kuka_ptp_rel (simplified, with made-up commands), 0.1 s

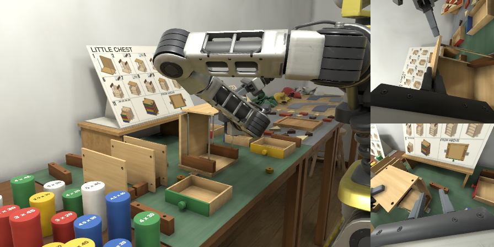R joints 77 72 -85 126 63 -34 -156, 474 -172 205, 62 53 -58, 65 -76 0, 34. L joints 93 21 -136 129 -34 -84 -144, 419 -15 196, 83 -56 0, 0 0 -100, 5. Torso joints 436. Base. Camera -81 825 383, 59 -77 -23, -79 -61 0

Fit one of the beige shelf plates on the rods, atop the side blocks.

R: PTP_REL {A1 -0.23, A2 -0.03, A3 -0.10, A4 -0.01, A5 -0.42, A6 0.19, A7 0.19}
L: PTP_REL {A1 -2.30, A2 -0.27, A3 -0.47, A4 -1.79, A5 -1.97, A6 -0.21, A7 0.35}
L: GRIP(0.1)
SET_torso({t1 1.8})
